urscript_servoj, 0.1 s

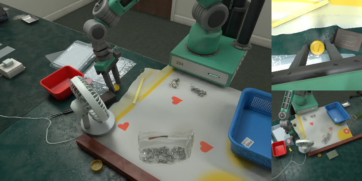R joints 40 21 27 84 -17 58 -127, 440 -237 22, -5 24 -97, 98 19 0, 50. Torso joints 440. Camera 995 249 681, -60 -41 -69, -56 83 -1
servoj([0.6988, 0.3600, 0.4735, 1.4690, -0.2984, 1.0154, -2.2175])
rq_move(139)
set_torso([0.440])

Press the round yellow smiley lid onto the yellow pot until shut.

servoj([0.6976, 0.3664, 0.4798, 1.4688, -0.2911, 1.0000, -2.2250])
